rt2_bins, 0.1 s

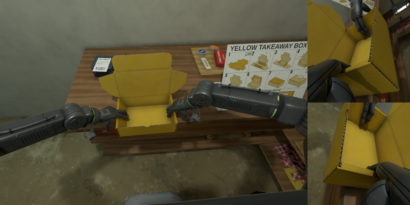R 451 -146 850, -8 -18 -98, 50 84 -19, 81, tips 12 -11 103, 20 89 104, 5 89 105, -8 34 56, -18 33 50. L 449 132 845, 8 -12 -99, -53 84 -15, 81, tips 12 10 103, 20 -89 104, 5 -88 106, -8 -33 56, -17 -32 51. Base. Head -5 53. Camera 123 -5 1419, 60 -5 -80, -8 -100 0

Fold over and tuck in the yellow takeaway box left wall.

0 128 128 128 128 128 128 1 128 128 128 128 128 128 128 128 128 128 128 128 128 128 128 129 130 132 143 136 128 23 128 128 128 128 128 128 128 128 128 127 128 128 128 128 128 128 128 128 128 128
